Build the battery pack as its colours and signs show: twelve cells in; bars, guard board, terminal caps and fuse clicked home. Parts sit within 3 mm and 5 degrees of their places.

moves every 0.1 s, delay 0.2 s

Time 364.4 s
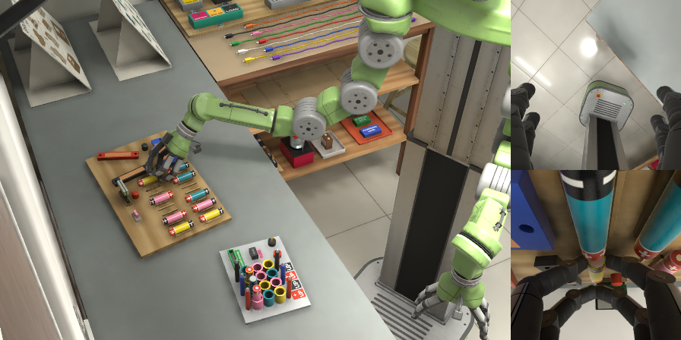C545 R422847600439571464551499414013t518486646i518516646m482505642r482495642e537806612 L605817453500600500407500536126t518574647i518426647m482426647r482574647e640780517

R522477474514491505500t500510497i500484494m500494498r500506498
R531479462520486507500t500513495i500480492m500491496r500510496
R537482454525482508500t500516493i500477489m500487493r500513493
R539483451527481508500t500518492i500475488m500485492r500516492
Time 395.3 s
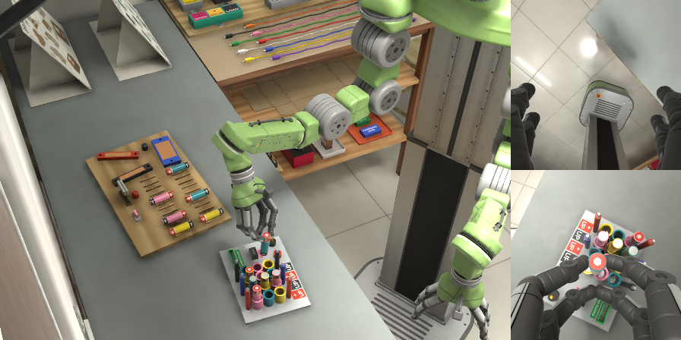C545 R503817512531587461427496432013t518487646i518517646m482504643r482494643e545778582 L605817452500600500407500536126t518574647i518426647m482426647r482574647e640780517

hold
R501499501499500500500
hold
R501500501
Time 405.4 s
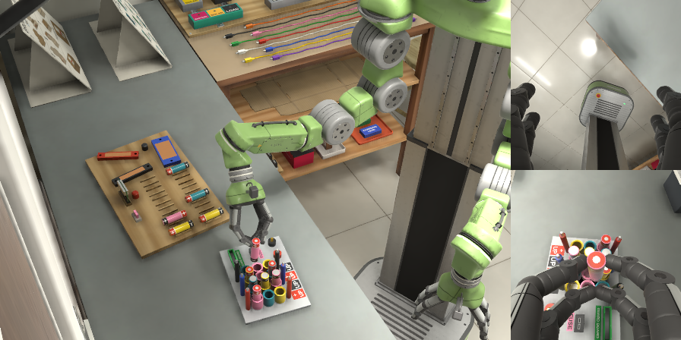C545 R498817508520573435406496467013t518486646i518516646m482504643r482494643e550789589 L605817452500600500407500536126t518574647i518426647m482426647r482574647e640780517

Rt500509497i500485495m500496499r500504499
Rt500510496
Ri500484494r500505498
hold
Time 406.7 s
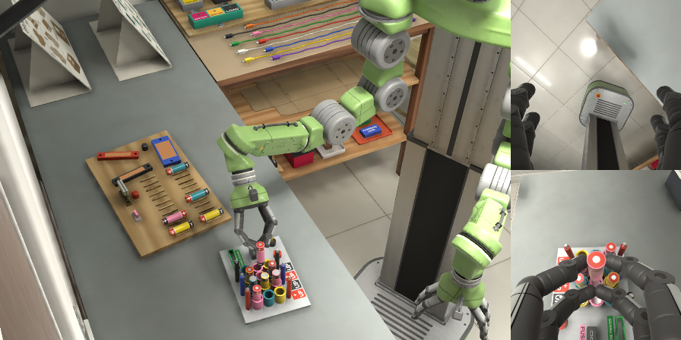C545 R500819507521572434405499469015t518486647i518516647m482505644r482493644e551790589 L605817453500600500407500536126t518574647i518426647m482426647r482574647e640780517

R501526502500500501500
R501523501
R501519501
R501515501
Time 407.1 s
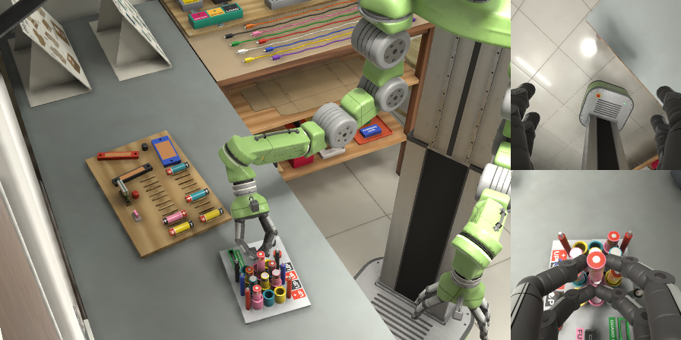C545 R500829508520572434405498469015t518486647i518516647m482505644r482493644e552794590 L605817453500600500407500536126t518574647i518426647m482426647r482574647e640780517

R501511501
R500507501
R501504501
hold
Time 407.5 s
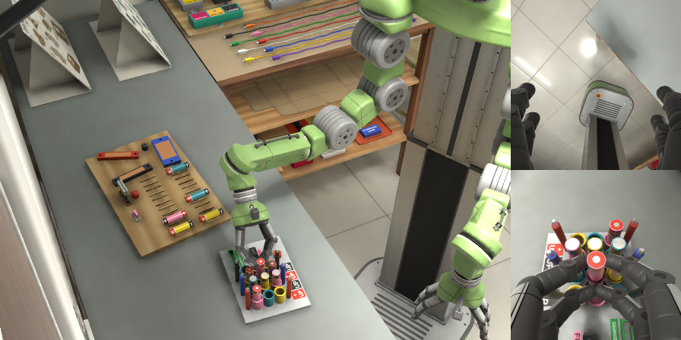C545 R500835508520572434405498469015t518486647i518516647m482505644r482493644e552796590 L605817453500600500407500536126t518574647i518426647m482426647r482574647e640780517

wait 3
Rt500507497i500489496m500497498r500503498
R500500501t500502499i500496499m500499500r500501500
Rt500499500i500501500m500501500r500499500
Rt500499500m500501500r500499500
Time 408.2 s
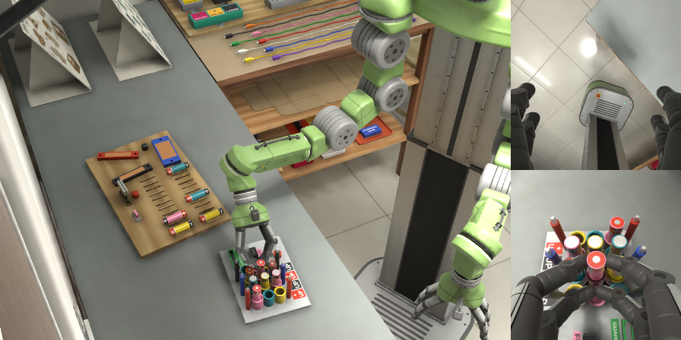C545 R500835508520572434405498469015t518485647i518516647m482506644r482492644e552796590 L605817453500600500407500536126t518574647i518426647m482426647r482574647e640780517

Rt500499500i500502500m500502500r500498500
Rt500498500i500502500m500503500r500497500
Rt500495500i500505500m500508501r500493501
R501498500m500510502r500492502
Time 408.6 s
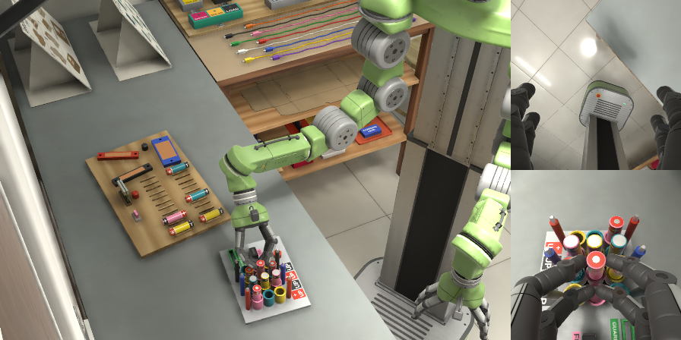C545 R499836508520572434405498469020t518483647i518519647m482508644r482490644e552796590 L605817453500600500407500536126t518574647i518426647m482426647r482574647e640780517

R501494500m500510502r500492502
R500489502t500498500m500507502r500494502
R497482508502502499500i500499499
R492479516506506496500t500501500m500503501
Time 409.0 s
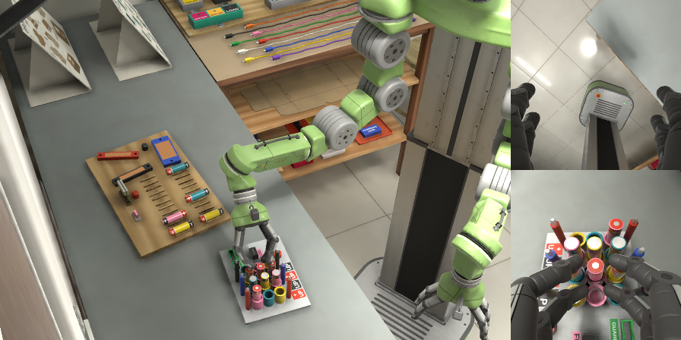C545 R499834507520572434405498469028t518479647i518523647m482517646r482483646e552796590 L605817453500600500407500536126t518574647i518426647m482426647r482574647e640780517

R484484529511512493500r500499500
R476493542516518490500i500499500m500501500r500499500e488487503
R469501552520523488500e485488504
R466504556521526489500
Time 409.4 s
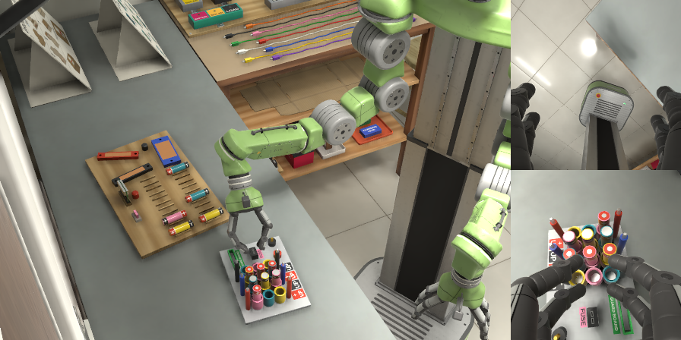C545 R493828519517580442402510486026t518479647i518521646m482520647r482480646e549790591 L606817453500600500407500536126t518574647i518426647m482426647r482574647e640780517

R466507557522527490500
R466509557521528492500
R466510557521529494500
R468510555520529496500
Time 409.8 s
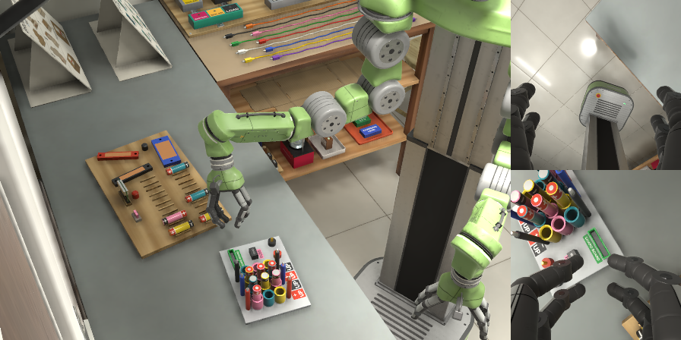C545 R478831543511592462407523529025t518480647i518521647m482520647r482480647e543784593 L605817453500600500407500536126t518574647i518426647m482426647r482574647e640780517

R469511553519528498500
R470513551517527500500
R472514548516525501500
R475513543514523502500e485502503
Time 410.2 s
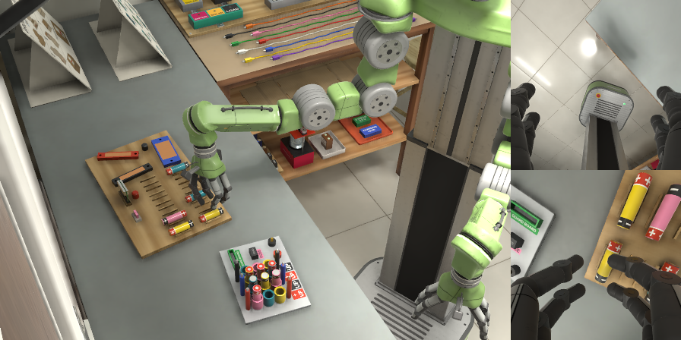C545 R464836565505599484428515568025t518480647i518521647m482521647r482480647e536781595 L605817453500600500407500536126t518574647i518426647m482426647r482574647e640780517

R481509533511518502500e488503502
R488506521507512502500e492503501
R494502510504506502500
hold
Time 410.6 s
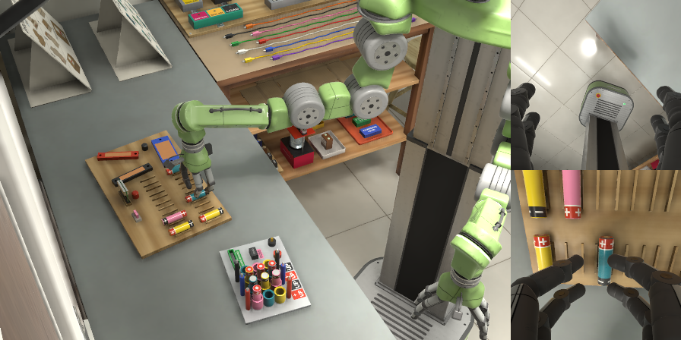C545 R455840580501600498448502586025t518480647i518521647m482521647r482480647e530781597 L605817453500600500407500536126t518574647i518426647m482426647r482574647e640780517

hold
hold
hold
hold
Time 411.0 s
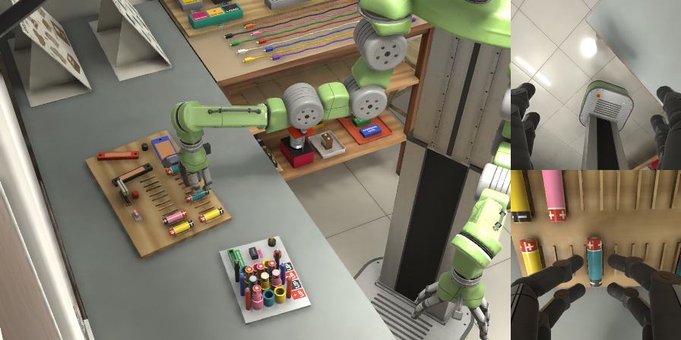C545 R455841581500600500450500586025t518480647i518521647m482521647r482480647e530782597 L605817453500600500407500536126t518574647i518426647m482426647r482574647e640780517

hold
R502499500
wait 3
R501504500
R501509500
R501515500
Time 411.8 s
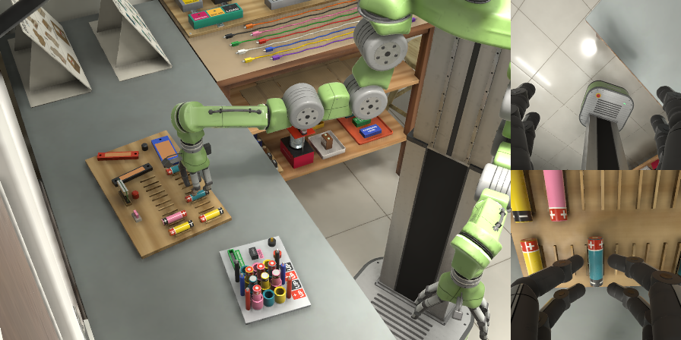C545 R455841580500600500450500586025t518480647i518521647m482521647r482480647e530782597 L605817453500600500407500536126t518574647i518426647m482426647r482574647e640780517

R500518500
R501515500
R501508500t500504500i500497500m500497500r500503500
R502504501t500506500i500495500m500495500r500505500
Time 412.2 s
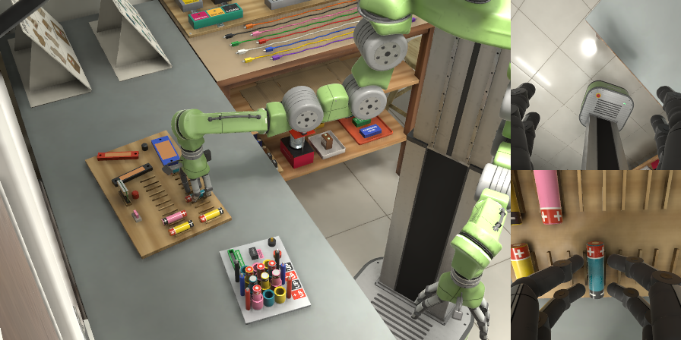C545 R455848580500600500450500586025t518480647i518521647m482521647r482480647e530784596 L605817453500600500407500536126t518574647i518426647m482426647r482574647e640780517

Rt500506500i500495500m500495500
Ri500495500m500495500r500505500
Rt500505498i500495498m500495498r500505498
Rt500511495i500486494m500486494r500514494
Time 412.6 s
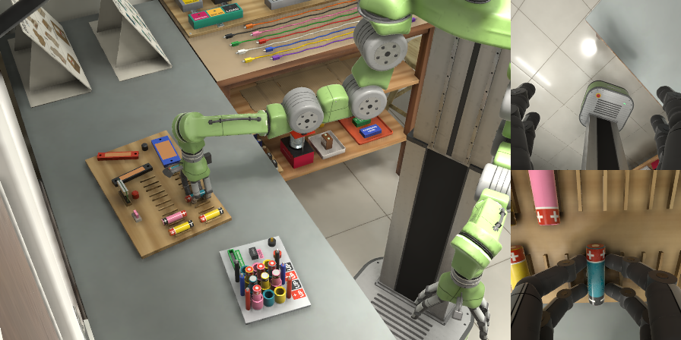C545 R455849580500600500450500586017t518484647i518517647m482517647r482483647e530785596 L605817453500600500407500536126t518574647i518426647m482426647r482574647e640780517

Rt500516492i500479490m500479490r500521490
Rt500515493i500481491m500481491r500520491
Rt500516493i500479491m500479491r500522490
Rt500516493i500478490m500478490r500523489
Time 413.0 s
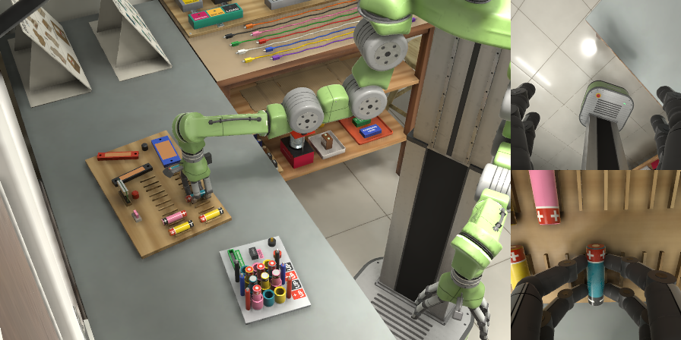C545 R455849580500600500450500586014t519486646i518515646m482515646r482484646e531785597 L605817453500600500407500536126t518574647i518426647m482426647r482574647e640780517

hold
Rr500524489
R501494501
R501488501500498500500
R500479501500490500500
R501475500500481500500
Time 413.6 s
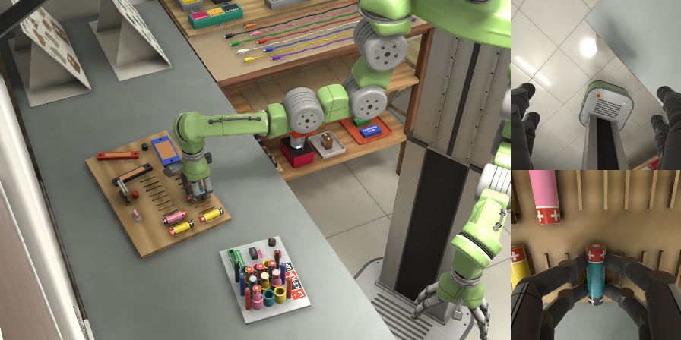C545 R455847580500600500449500586014t519486646i518515646m482515646r482485646e531784597 L605817453500600500407500536126t518574647i518426647m482426647r482574647e640780517

R501474499500470500500
R502478499500461500500
R501485500500456500500
R501492501500455500500
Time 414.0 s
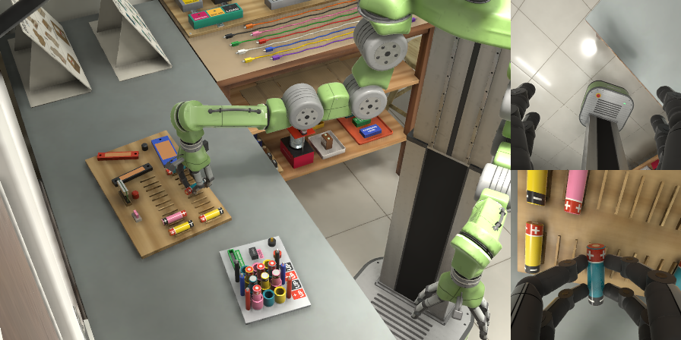C545 R455838580500600500419500559014t519486646i518515646m482515646r482485646e530781596 L605817453500600500407500536126t518574647i518426647m482426647r482574647e640780517

R501496501500455500500
R501498500500454500500
R502499500500454500500
R502499500500455500500
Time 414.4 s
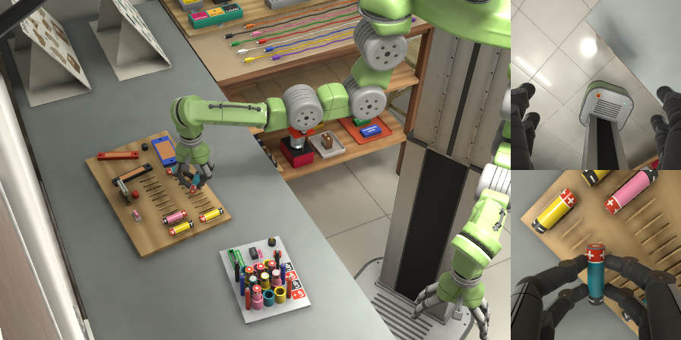C545 R455836580500600500400500497014t519486646i518515646m482515646r482485646e530783596 L605817453500600500407500536126t518574647i518426647m482426647r482574647e640780517

R501499500500455500500
R501499501500454500500
R501499501500454500500
R501499500500454500500
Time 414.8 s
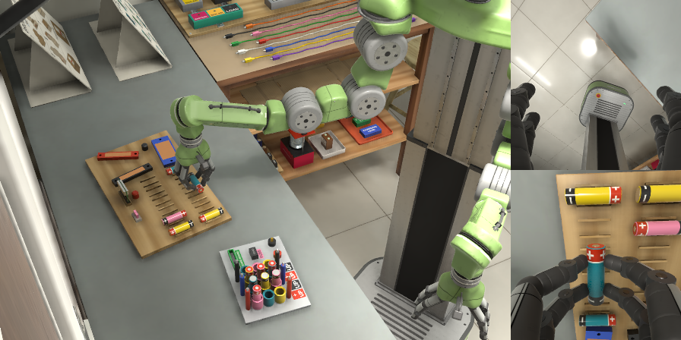C545 R455836580500600500423500436014t519486646i518515646m482515646r482485646e529785596 L605817453500600500407500536126t518574647i518426647m482426647r482574647e640780517

R501499500500455500500
R502500501500454500500
R502504500500454500500
R502509500500455500500
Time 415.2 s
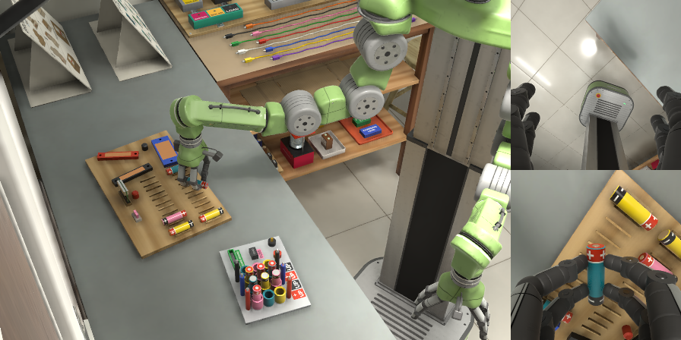C545 R455836580500600500479500402014t519486646i518515646m482515646r482485646e529788596 L605817453500600500407500536126t518574647i518426647m482426647r482574647e640780517

R501515500500458500500
R501520501500464500500
R501522501500475500500
R501519500500485501500
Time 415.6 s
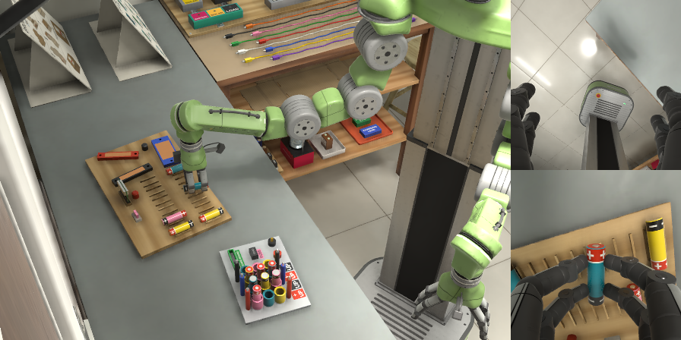C545 R455842580501600500538500407014t519486646i518515646m482515646r482485646e529793596 L605817453500600500407500536126t518574647i518426647m482426647r482574647e640780517

R501512500
R502507500
R502502500500500500500
R502500500
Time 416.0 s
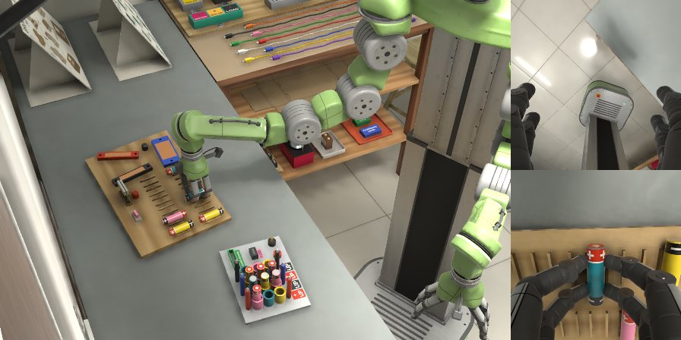C545 R455849580500600500550500413014t519486646i518515646m482515646r482485646e530796596 L605817453500600500407500536126t518574647i518426647m482426647r482574647e640780517

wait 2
R501499501t500508497i500489496m500489496r500512495
R501500501t500499500i500499500m500499500r500501500
Ri500501500m500501500r500499500
Rt500499500i500502500m500502500r500499500
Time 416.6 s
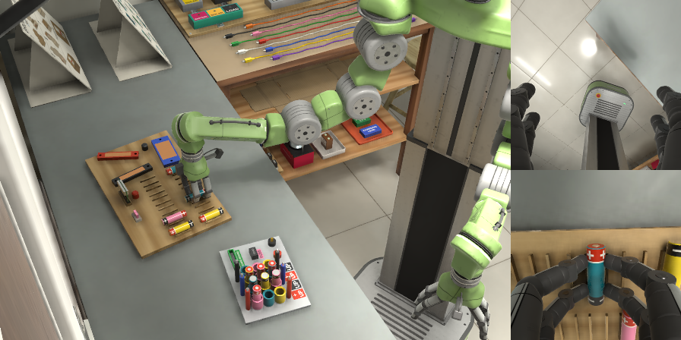C545 R455849580500600500550500413015t519485647i518516646m482515646r482484646e530796596 L605817453500600500407500536126t518574647i518426647m482426647r482574647e640780517

Rt500499500i500502500m500502500r500498500
R501499500t500498500i500503500m500503500r500498500
R502494500500500501500t500497499m500504500r500497499
R502488500499500503500i500501500r500498500
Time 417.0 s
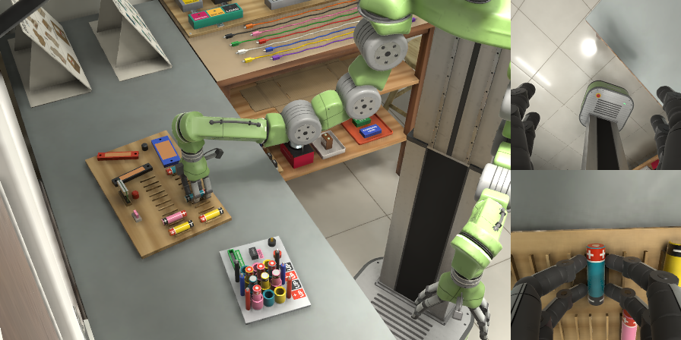C545 R455849580500600500550500413020t519483647i518518646m482517646r482482647e530796596 L605817453500600500407500536126t518574647i518426647m482426647r482574647e640780517

R503481502495501510500t500498500m500502500
R505478503490501518500i500501500
R509480504484501528500
R511485505479501536500m500501501
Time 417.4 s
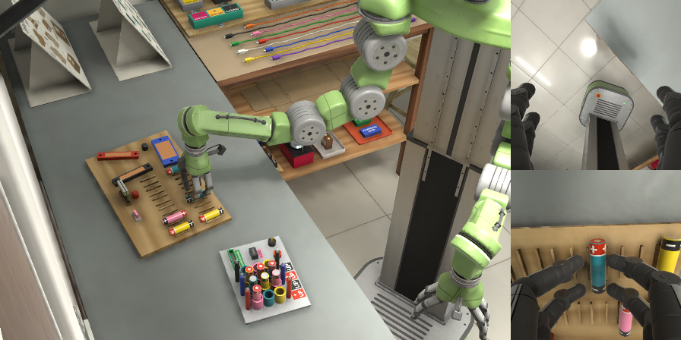C545 R455843581486599493549501413024t519480646i518520646m482520646r482480647e537799599 L605817453500600500407500536126t518574647i518426647m482426647r482574647e640780517

R514491507477500539500
R514496507478499539500r500499500
R511499507483499532500
R508501506488499523500
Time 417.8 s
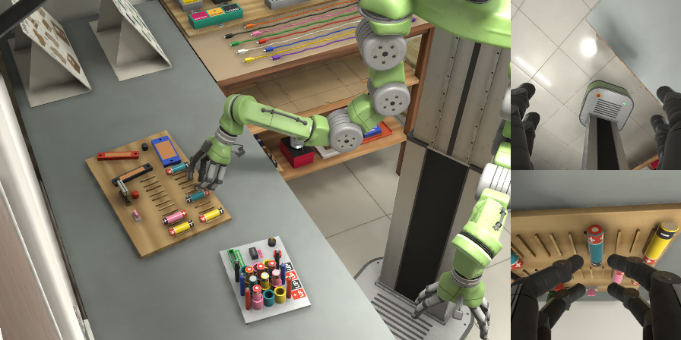C545 R458838582441573465549499413025t519480647i518521646m482521647r482480647e569814606 L606817453500600500407500536126t518574647i518426647m482426647r482574647e640780517

R504501504494499513500
hold
R501499502499500501500
hold
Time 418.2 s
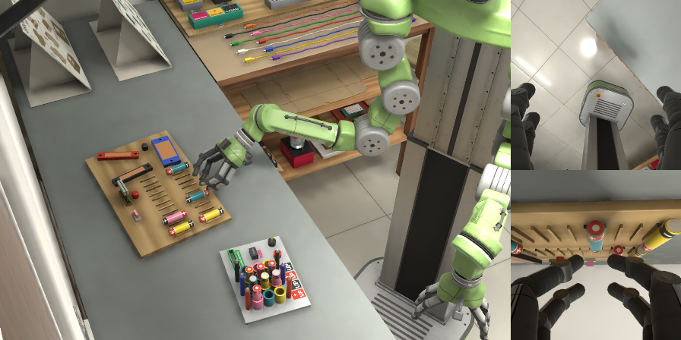C545 R460837583428555458551501414025t519480647i518521646m482521647r482479647e581817606 L605817452500600500407500536126t518574647i518426647m482426647r482574647e640780516

R501499501
R501500500
R501503500
R501506500
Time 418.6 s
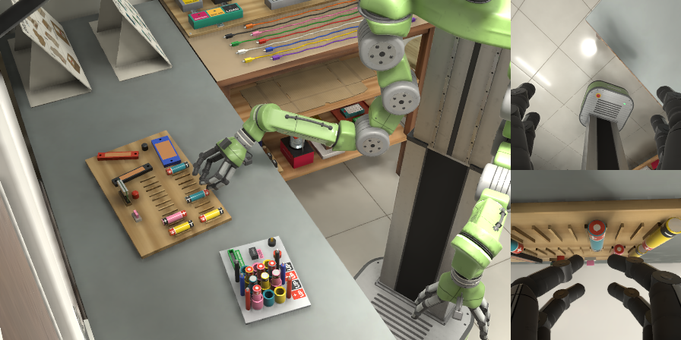C545 R460837583428554458550500414025t519480647i518521646m482521647r482479647e581817606 L605817453500600500407500536126t518574647i518426647m482426647r482574647e640780517

R501511500
R501515499500501500500
R501516500
R502514500
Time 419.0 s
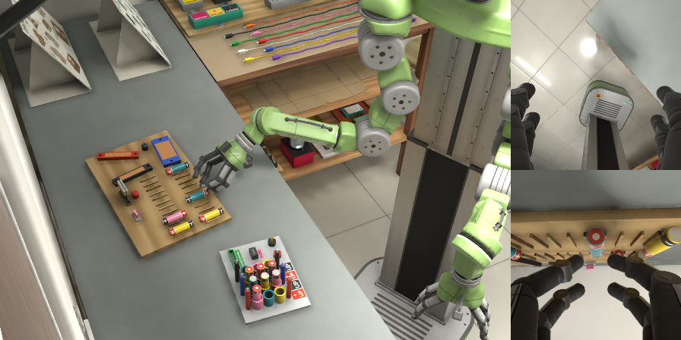C545 R460842583427554458550500413025t519480647i518521646m482521647r482479647e582817606 L605817453500600500407500536126t518574647i518426647m482426647r482574647e640780517

R501509500
R501506500t500502500i500499500m500497500r500502500
Rt500505500i500493500m500495500r500508500
R501501501i500490500m500494500r500510500
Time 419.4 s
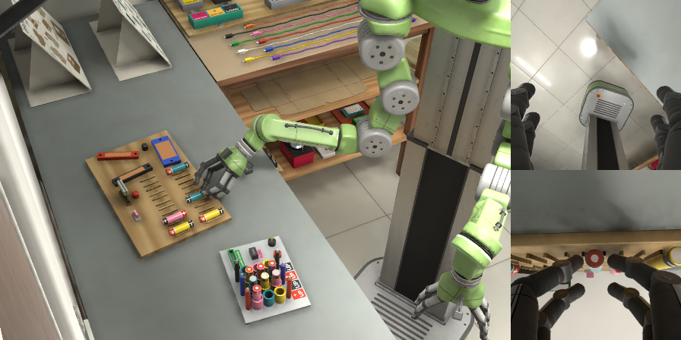C545 R460846583427554458550500413025t519480647i518521646m482521647r482479647e583818606 L605817453500600500407500536126t518574647i518426647m482426647r482574647e640780517

Rt500505500i500496500m500494500r500505500
Rt500501500i500501500m500494500r500505500
Rt500505498i500493498m500494498r500506498
Rt500515494i500478491m500482491r500520491
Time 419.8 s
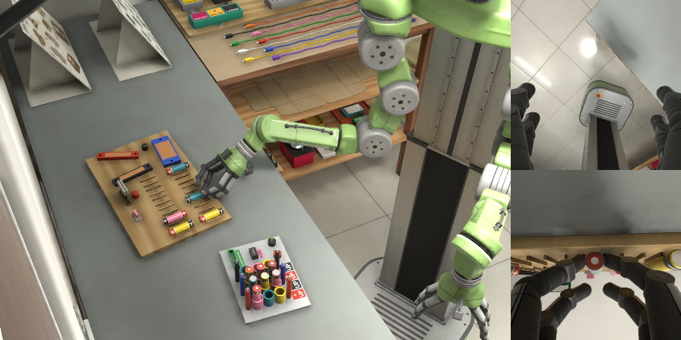C545 R460847583427554458550500413018t519483647i518517647m482514647r482487647e583818606 L606817453500600500407500536126t518574647i518426647m482426647r482574647e640780517

Rt500524489i500466482m500471483r500530482
Rt500525487i500464479m500472483r500528482
Rt500525487
Rt500524488i500466481m500476486r500524485
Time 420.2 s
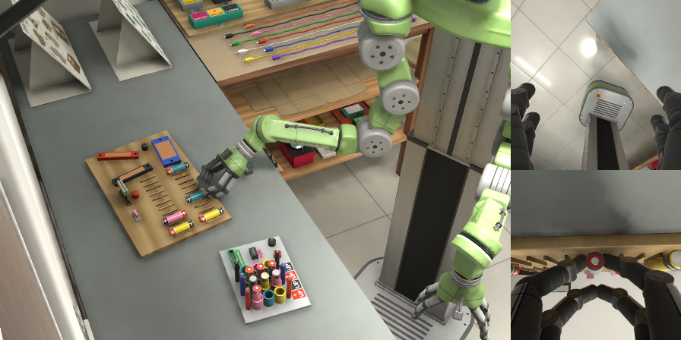C545 R460847583427555458550500413013t519485646i518514646m482506643r482496643e583818606 L605817453500600500407500536126t518574647i518426647m482426647r482574647e640780517

Rt500523489r500523486
R500495500i500467482m500477487
R500489498501500500500
R500480489506498501500t500522490i500468483m500478488r500522487
R499473478511496502500
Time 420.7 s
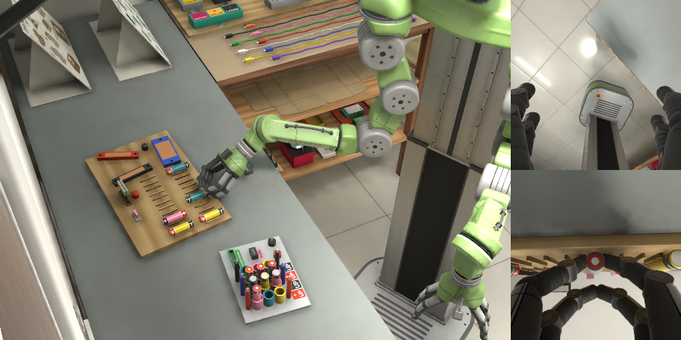C545 R460846583427555458550500413013t519485646i518514646m482506643r482496643e583817606 L605817453500600500407500536126t518574647i518426647m482426647r482574647e640780517

R498469462518493503500
R498469448525491502500
R503472441529489502500
R510476440531487501500
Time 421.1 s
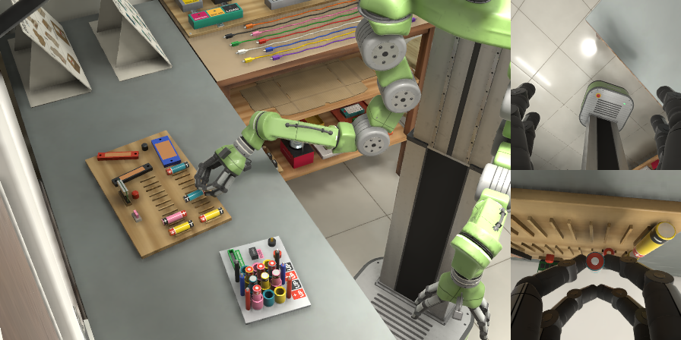C545 R460835571429560465556519419013t519485646i518514646m482506643r482496643e576816606 L605817453500600500407500536126t518574647i518426647m482426647r482574647e640780517

R519480440532485499500t500521490i500469484m500479488r500521488
R526483441532484498500m500480488
R530484441531482497500i500470484r500520488
R531485441531481495500
